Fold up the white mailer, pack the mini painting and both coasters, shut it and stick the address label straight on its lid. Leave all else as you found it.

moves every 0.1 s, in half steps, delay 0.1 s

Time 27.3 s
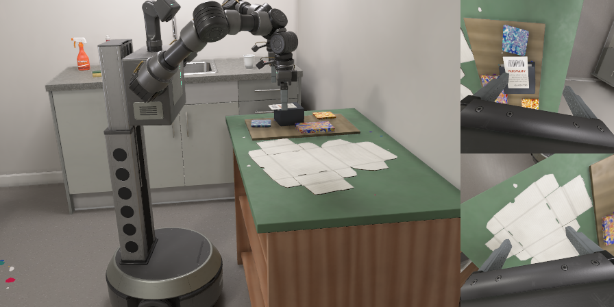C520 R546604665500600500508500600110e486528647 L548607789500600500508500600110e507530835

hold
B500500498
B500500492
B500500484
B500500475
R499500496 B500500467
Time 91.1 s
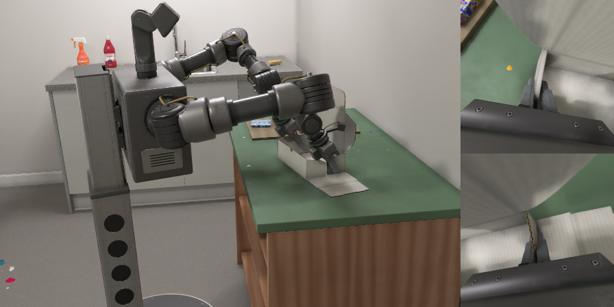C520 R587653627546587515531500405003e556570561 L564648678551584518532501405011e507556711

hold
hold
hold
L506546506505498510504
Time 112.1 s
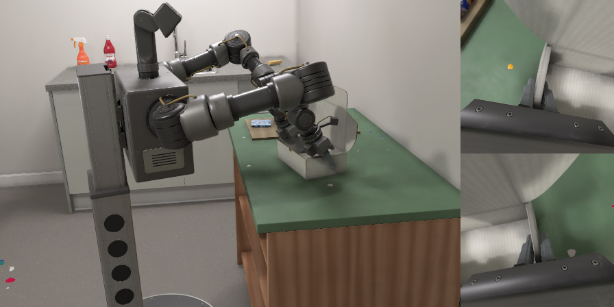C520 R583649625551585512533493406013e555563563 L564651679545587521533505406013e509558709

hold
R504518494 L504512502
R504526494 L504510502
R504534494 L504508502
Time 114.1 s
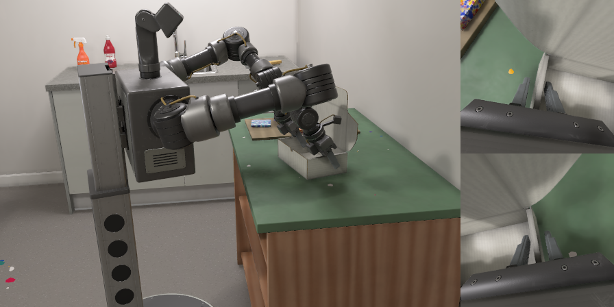C520 R585643626550585518533500406030e554559558 L566643680549585518533500406030e505551713

R480424505500474500500e484450467 L450426493493494514500
R470446506500458500500 L425444489493488522540
R461458508500446500500 L411458485490486525540e470450504
R455466507500436500500 L407466482490486525537e466448504
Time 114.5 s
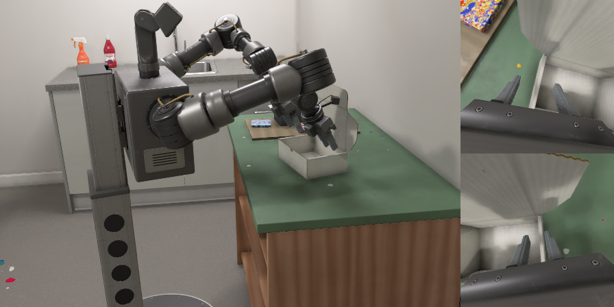C520 R580629627545585527552500415030e551552549 L555628678540590516538500408081e498540714

R449472509500430500500 L411474486488488525500e464448502
R447480511498428500500 L432484490491490519500e474464502
R445488511498424500500 L466492496
R445494509498422500500 L490500499
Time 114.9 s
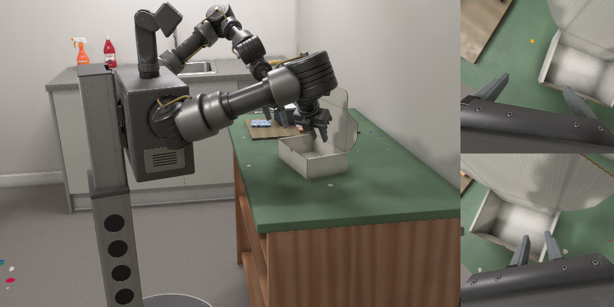C520 R570623629528585544586498449030e550553537 L539623675526596513545499411110e493532715

R446498505500424500500
R446498505500428500500
R448500503500432502500
R454502503500438500500e500500504
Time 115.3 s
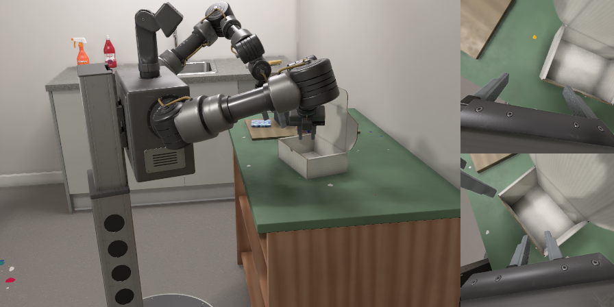C520 R558623630502585552600498499030e550556533 L539623675525596512545500411110e493532715

R462504502498448500500
R472502500498464500500
R486500499500482500500
hold
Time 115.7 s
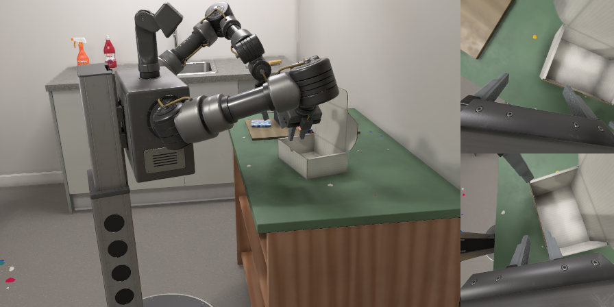C520 R552623630486586549595498530030e550555534 L539624676525596512545500411110e493532715

hold
hold
hold
B500500497
B500500492
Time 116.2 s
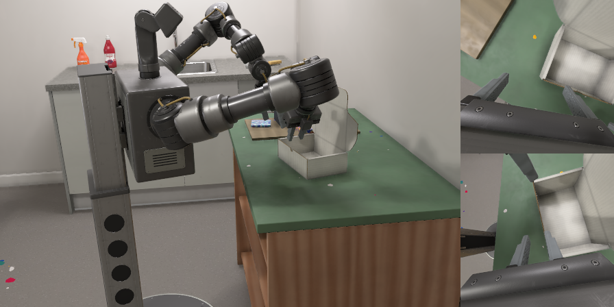C520 R551623630486586550595498531030e550555534 L539624675525596512545500411110e493532715

R500500500 B499500486
B498500480
L500500498 B498500474
B498500468
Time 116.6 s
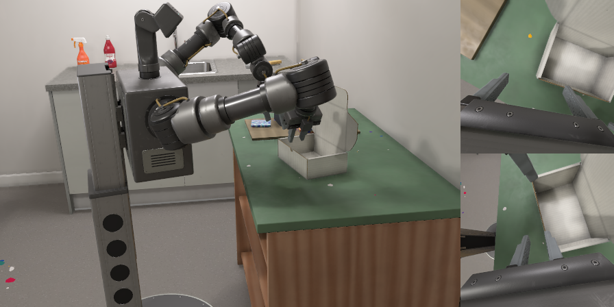C520 R552623625488586550596498527030e545555528 L541624671526596511542500409110e498533711

R500500498 L500500498 B498500463
B497500458
B497500452
B496500448
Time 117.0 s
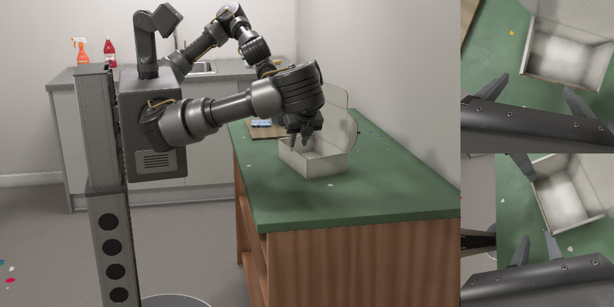C520 R552623611493586551599498516030e533555514 L546624657527596508531500405110e508533702

L500498498 B496500443
B495500438
B496500433
R500500498 B495500429
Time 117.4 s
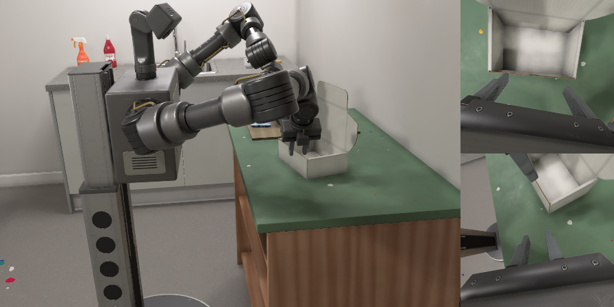C520 R548623590502586552600498500030e513555497 L550624636528596504515500401110e520533686

B495500425
B494500422
R497498499 L497500499 B495500420
B494500417
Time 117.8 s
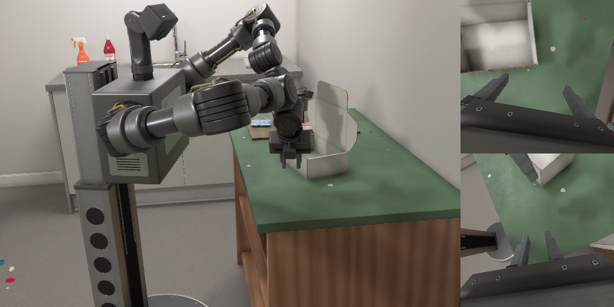C520 R538623564513586550598498479030e484555480 L550624609528596498494500400110e532533663

B494501413
B494501411
B494501410
B494501410
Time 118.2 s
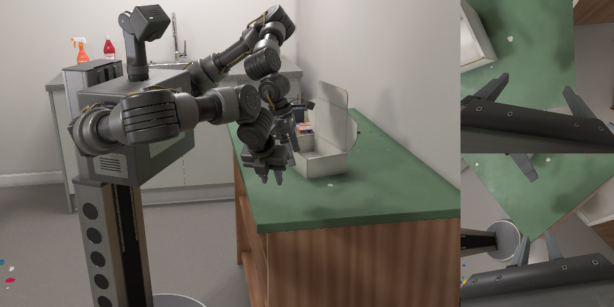C520 R518623534526586545588498452030e447555469 L542624574526596490467500406110e539533635

R499500501 B493501409
B493501409
B493501408
B494501407
